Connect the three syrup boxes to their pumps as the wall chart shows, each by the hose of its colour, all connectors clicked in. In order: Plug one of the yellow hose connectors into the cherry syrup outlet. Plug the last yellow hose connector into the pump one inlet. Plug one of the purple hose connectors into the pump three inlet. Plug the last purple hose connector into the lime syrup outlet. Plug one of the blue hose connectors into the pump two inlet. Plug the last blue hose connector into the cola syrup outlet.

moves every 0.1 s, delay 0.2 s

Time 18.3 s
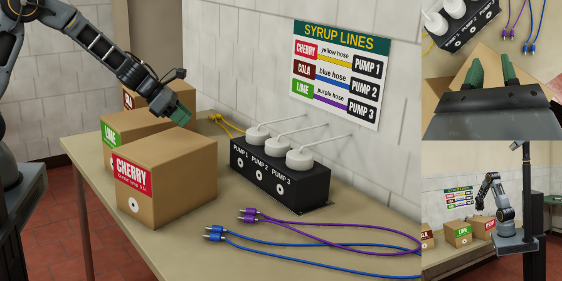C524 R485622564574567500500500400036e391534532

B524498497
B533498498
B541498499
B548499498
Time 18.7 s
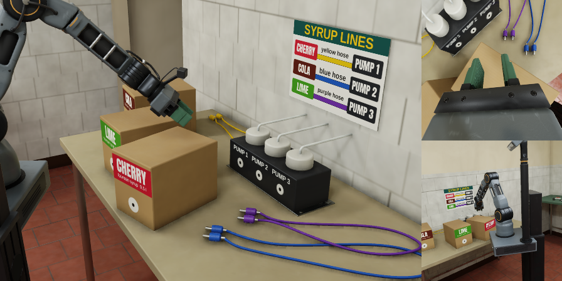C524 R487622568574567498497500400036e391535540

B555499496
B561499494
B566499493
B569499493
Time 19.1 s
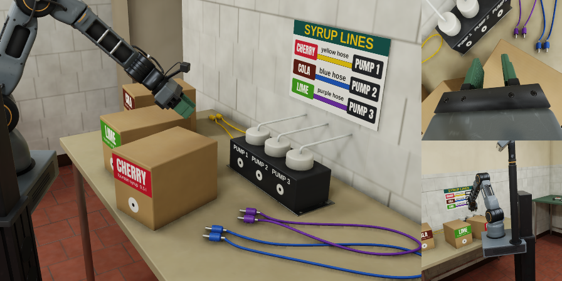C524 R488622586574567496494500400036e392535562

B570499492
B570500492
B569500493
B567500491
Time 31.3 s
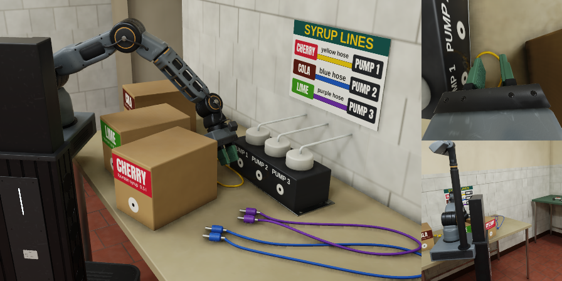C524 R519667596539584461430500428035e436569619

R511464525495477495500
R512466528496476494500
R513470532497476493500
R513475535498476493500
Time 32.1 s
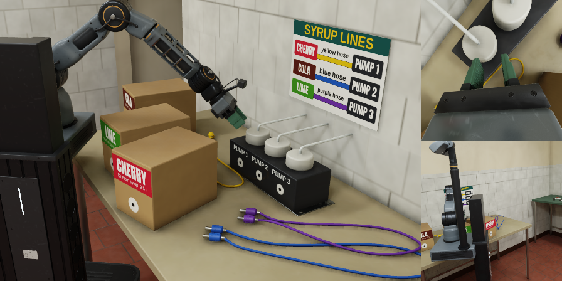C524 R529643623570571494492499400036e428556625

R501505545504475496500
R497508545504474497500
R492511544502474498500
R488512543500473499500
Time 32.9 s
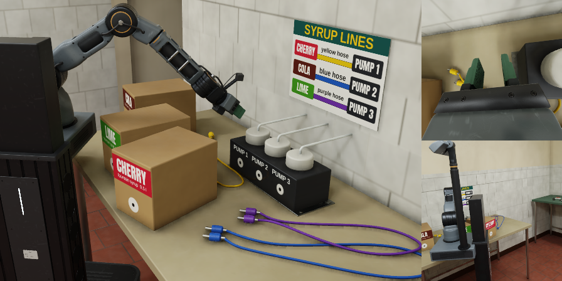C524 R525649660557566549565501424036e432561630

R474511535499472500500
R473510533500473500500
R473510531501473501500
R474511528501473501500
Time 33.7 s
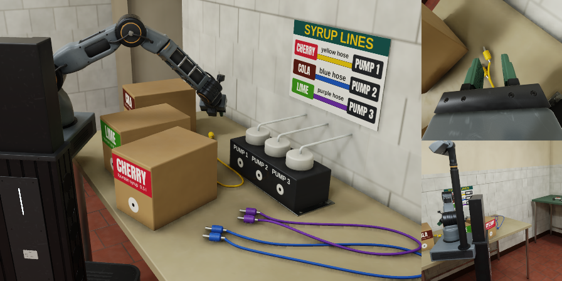C524 R504659686506566575600501491036e437572637

R494508505501488499500
R497506502501491499500
R499503501
hold
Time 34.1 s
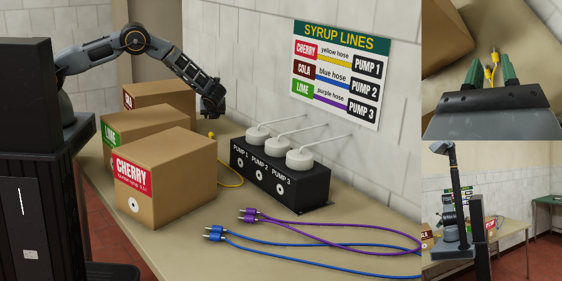C524 R501662689493564576600500510036e439578638

R500500500
hold
R500501500
R500507505499499500500
R500514509
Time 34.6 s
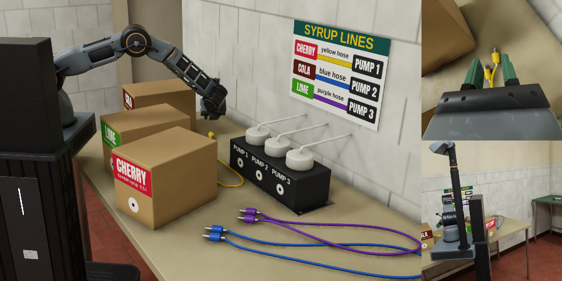C524 R501663689492564576599500510036e439579638

R500521513499499500500
R500523513499499500500
R500521511498499499500
R500517507499499499500
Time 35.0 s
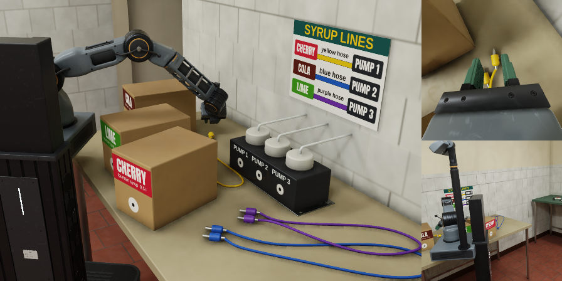C524 R501671694490565575599500513036e441586641

R500509503
hold
hold
hold
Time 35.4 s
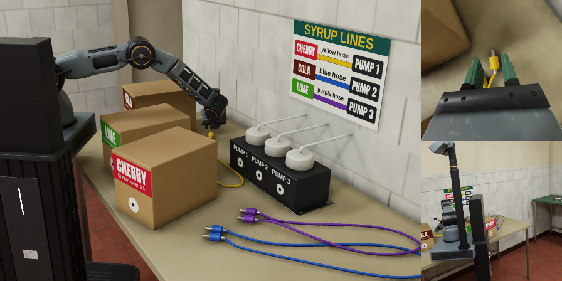C524 R502675696490566574599500513036e442590643

hold
R500507501500500500492
R500515503
R499519504501500501500
R500518503
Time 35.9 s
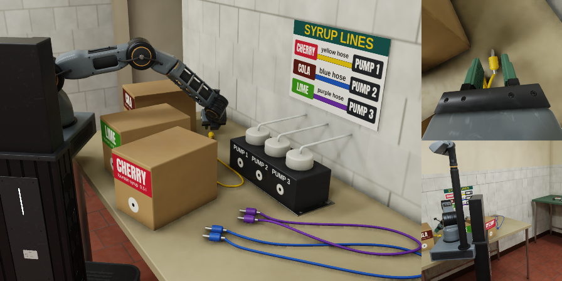C524 R501678696490566574599500513036e442592643

R500517502
R499515502
R499512502
R500509501
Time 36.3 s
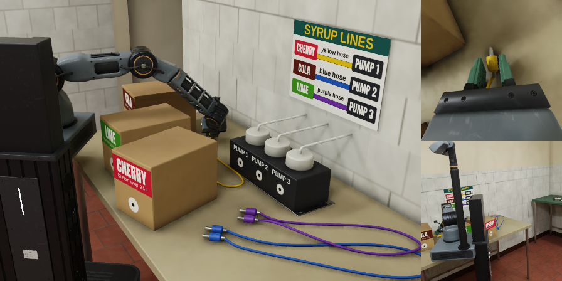C524 R501685697489565575599500514028e443599644

hold
hold
R500500500
R500500500500499500472
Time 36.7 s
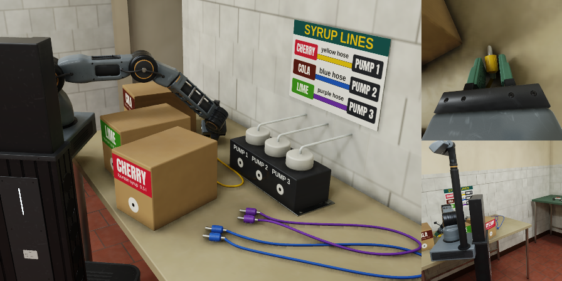C524 R501688698490565575599500513028e443602644

hold
R500500500500500500500
hold
hold
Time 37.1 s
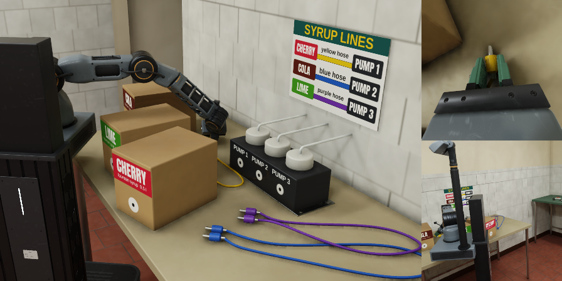C524 R501688698489565575599500514021e443602644

R500495500
R500490499
R500484498
R500481497
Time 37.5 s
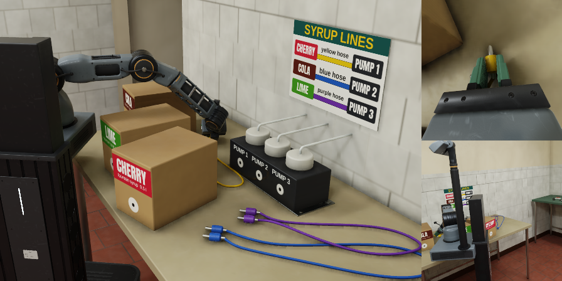C524 R501686698489565575599500514020e443600644

R501479497
R501481497
R500488498
hold
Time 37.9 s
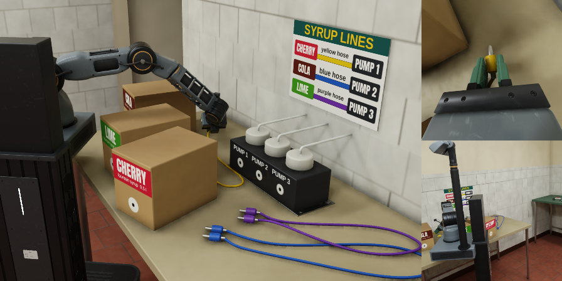C524 R502679696489565575599500514020e442594643

hold
hold
R500491499500501499500
R498480497500502499500
R495470490500502500500
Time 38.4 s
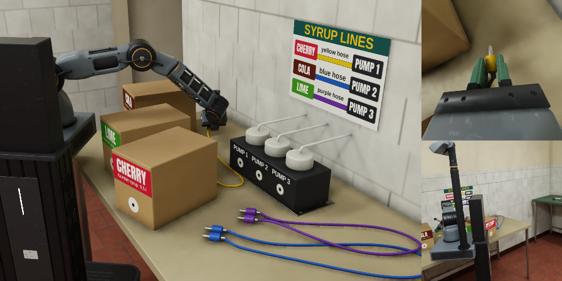C524 R501676696489565575599500514020e442590642

R491466483500503500500
R487461475500504501500
R482459468500504501500
R479459463500505501500
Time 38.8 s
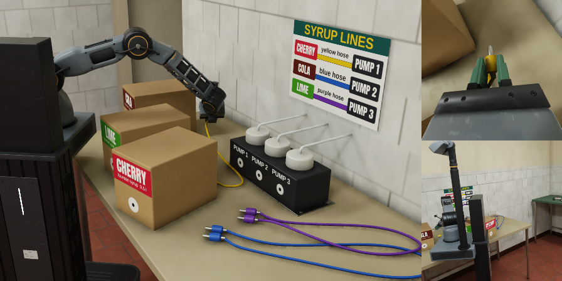C524 R499665692493565575599499510020e439579640

R478462461499506501500
R477464459499506501500
R475466458499507501500
R474469457500508500500
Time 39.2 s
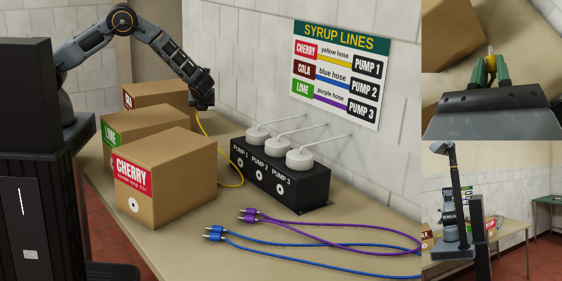C524 R490646675499566575600500501020e426554630

R474472457500509500500
R474476458500511500500
R475481460500511501500
R477486464500511501500
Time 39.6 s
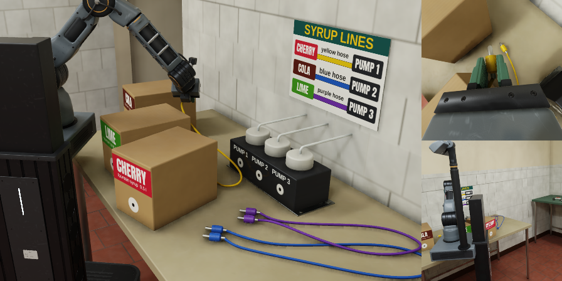C524 R478633658510565575599500488020e411540622

R481490470500510501500
R485493477500508500500
R489495484500506500500
R495497491
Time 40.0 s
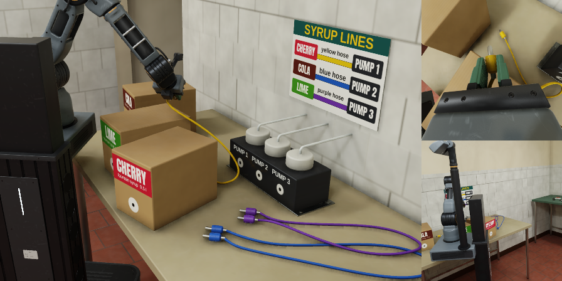C524 R469628644521565573596500472020e399534618

R499499497
hold
hold
hold
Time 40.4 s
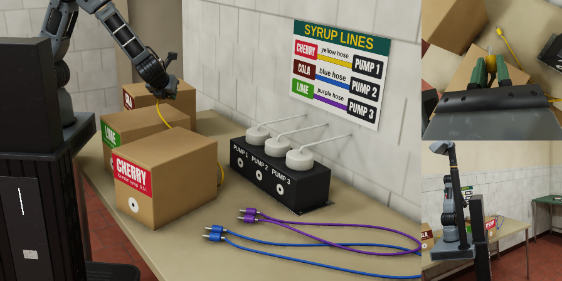C524 R466627640524565572595500469020e397533617

hold
B494500499
B484500497
B473500494
B463500490
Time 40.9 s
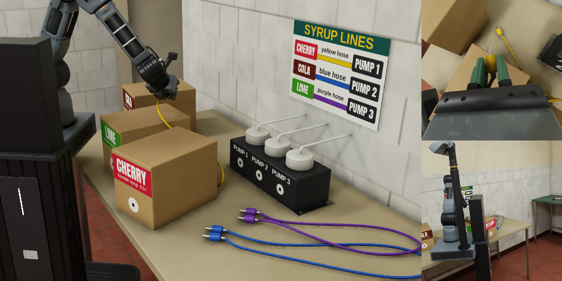C524 R467627640524565572595500469020e397533616

B454501488
B446501486
B439501486
B435501486
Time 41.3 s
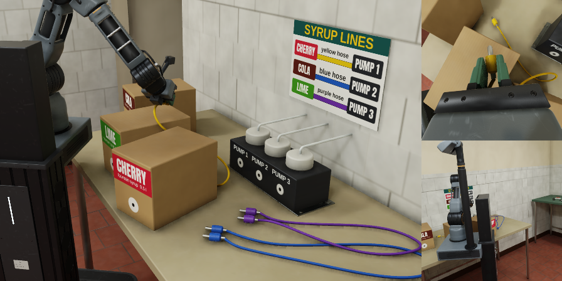C524 R465627619526565571594500466020e395533594

B433501485
B433501485
B434501485
B438501485
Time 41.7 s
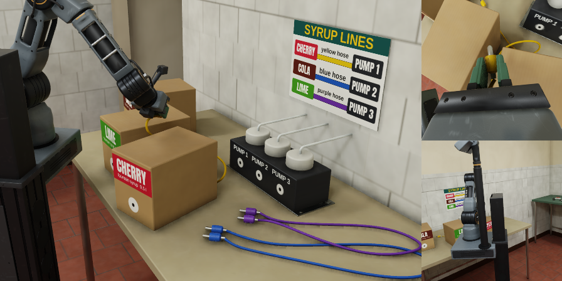C524 R463627591529565570593500462020e392533572

R500500500499500500500 B443501487
B450501489
B459500491
B470500494
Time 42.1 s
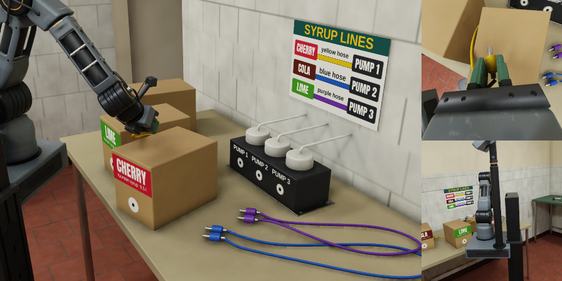C524 R458627557532565569590500457020e386533540

R500500501 B480500496
hold
hold
hold
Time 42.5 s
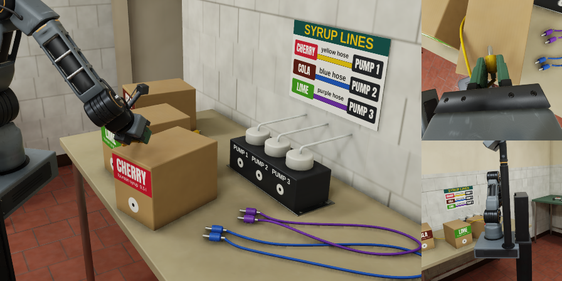C524 R456627544533565568590500456020e384533530

hold
hold
R500500500
hold
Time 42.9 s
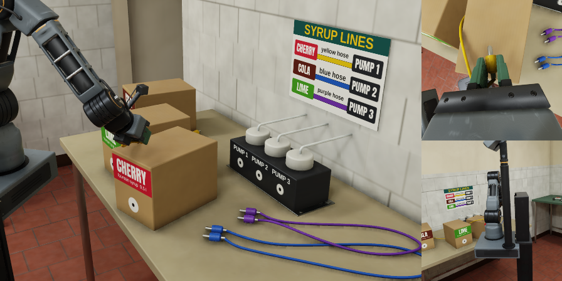C524 R456627544533565568590500456020e384533530

hold
hold
hold
hold
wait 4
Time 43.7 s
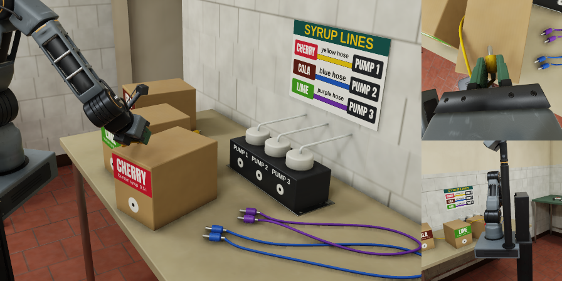C524 R456627544533565568590500456020e384533530

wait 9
R492500494501501502500
R484500488502502504500
R475501482502504507500
R469506478503505509500
R467517475504506510500
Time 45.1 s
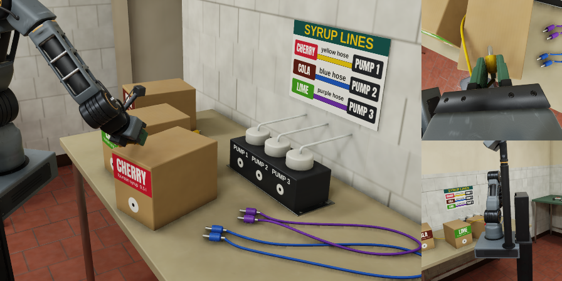C524 R453627542533565569589503454020e383532530

R468529474504508511500
R475541478504508511500
R482550485504508509500
R491555492504508507500
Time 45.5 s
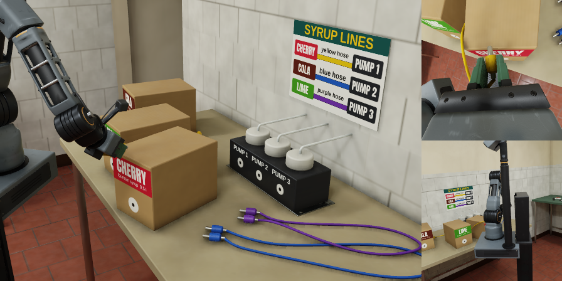C524 R437636531531565569581520445020e383535521

R496556497503507506500
R501553501502506505500
R504548504502506504500
R506540506501504502500
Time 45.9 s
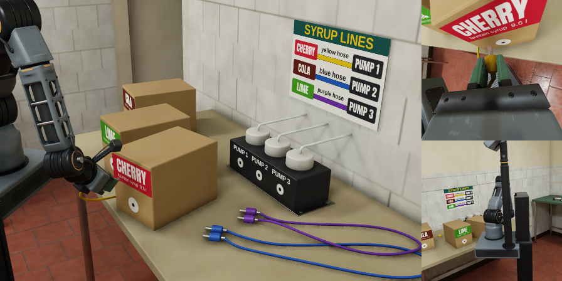C524 R434659528532563571572532439020e398549508

R508532508500503500500
R508523508
R507515508500500499500
R505507505500500499500
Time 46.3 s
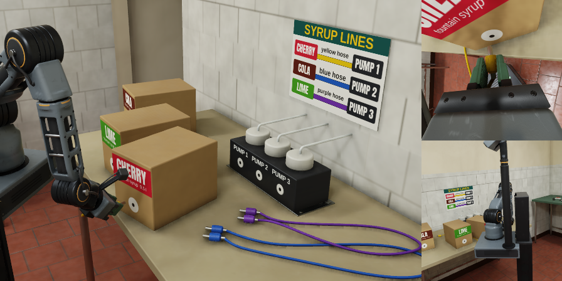C524 R437675531534563570568535435020e408561504

hold
hold
hold
hold
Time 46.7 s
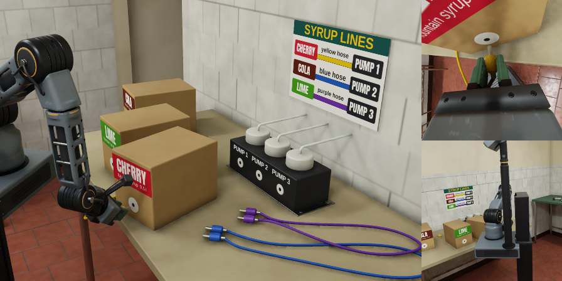C524 R439678533535563570568534435020e410563505

R500500500
hold
R499500500
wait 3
R502500504
R504499507499499500500
R504499507
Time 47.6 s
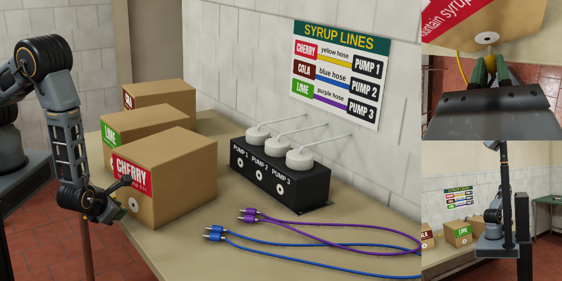C524 R438678533535563570568534435020e410563505

R503500505
R503500504
R504500504
R504500504
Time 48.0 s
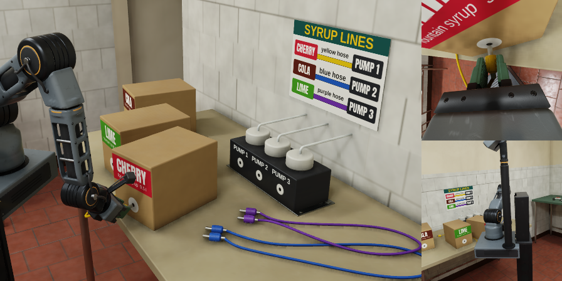C524 R440678535534563570569534436020e412563507

R504500504
hold
hold
hold
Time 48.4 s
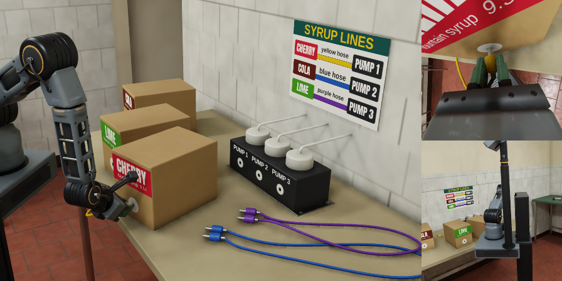C524 R441678536534563570569534436020e412563509

R503500503
R506500506
R508500507
R507500507
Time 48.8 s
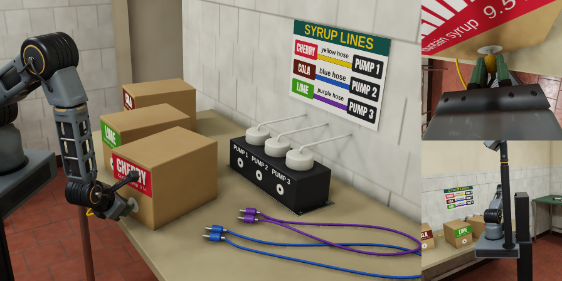C524 R443678538534563570569534436020e413563510

R508501508
R509501509
R507501507
hold
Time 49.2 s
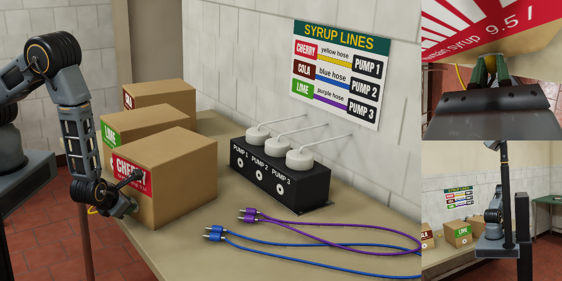C524 R444678539533564569569534436020e414563511

R505500504
R503500502
R501500500
R500500499
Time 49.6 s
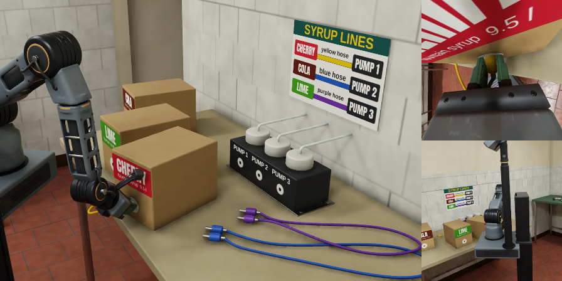C524 R444678539533564569568534436020e414562511

R500500499
R500500499
hold
hold
R500500499500500500516
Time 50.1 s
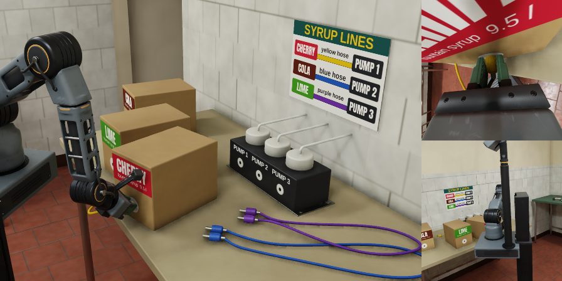C524 R444678539534563570569534436020e414563511

hold
hold
hold
hold
hold
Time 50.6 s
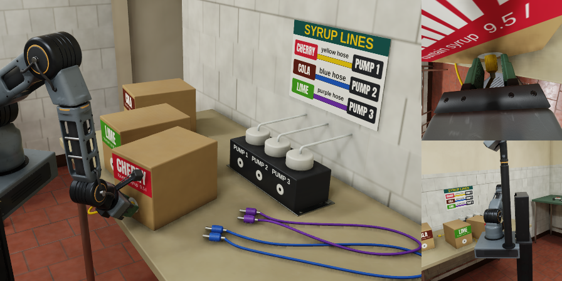C524 R444678539534563570569534436036e414563511

R500496498
R500489494
R500481489
R499473485
R498464483499502500500
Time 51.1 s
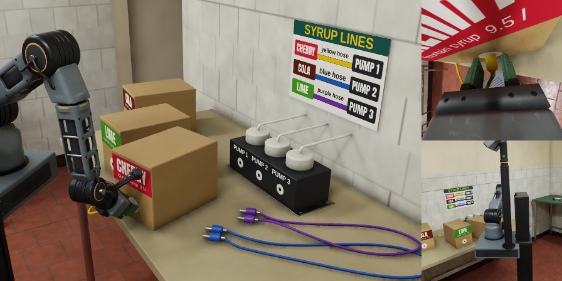C524 R444675537534563569569534436036e410559510

R496454484498504500500
R497447490497504499500
R498444500497502498500
R501444512497499497500
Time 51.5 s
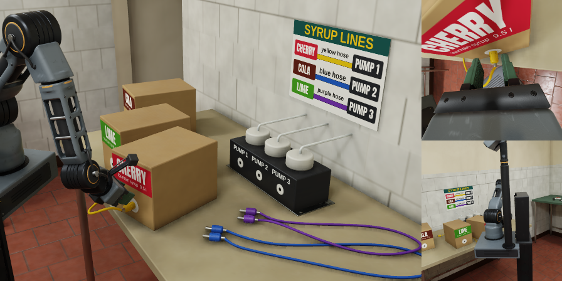C524 R442658530537565567566532432036e396544515

R505447523498495497500
R509453534498491497500
R513460544498488496500
R517467551498487496500
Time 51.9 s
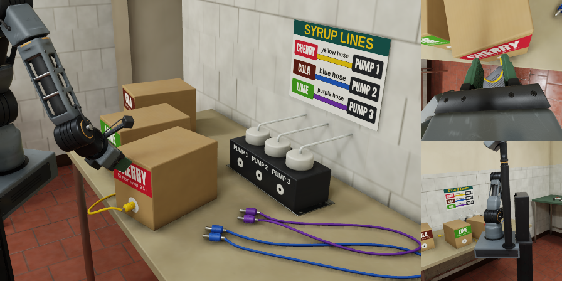C524 R444635536537567565570526433036e380532529

R519475555498486496500
R521482557499485495500
R522488559499486495500
R522493559499487495500
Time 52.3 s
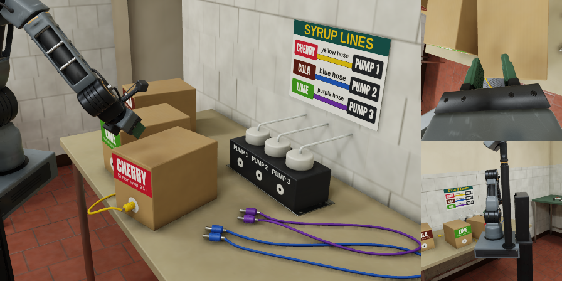C524 R451622558528568568583519447036e378530537

R522497560499488495500
R523500559499490495500
R523503559499491495500
R522506556499493494500
